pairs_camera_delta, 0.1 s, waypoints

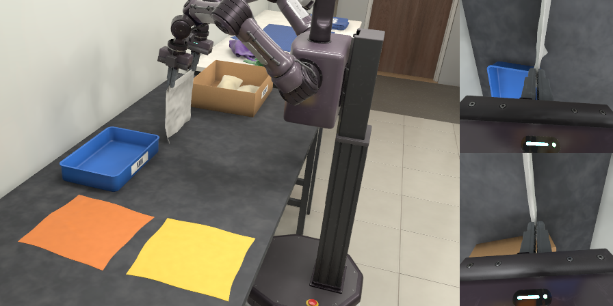R -145 -336 1998, -22 85 49, -93 -33 17, 2. L -210 -248 1816, -22 85 49, 93 33 -16, 2. Base. Camera 845, 6 -89 -45

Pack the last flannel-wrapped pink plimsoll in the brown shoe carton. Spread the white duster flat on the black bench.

R: position x=+32 y=+26 z=+4 rotation rx=+0.0 ry=+0.1 rz=-0.3 grip=-2 | L: position x=+32 y=+26 z=+5 rotation rx=+0.0 ry=-0.4 rz=+0.0 grip=-2 | base forward=+0 left=+0 turn_left=+0.0
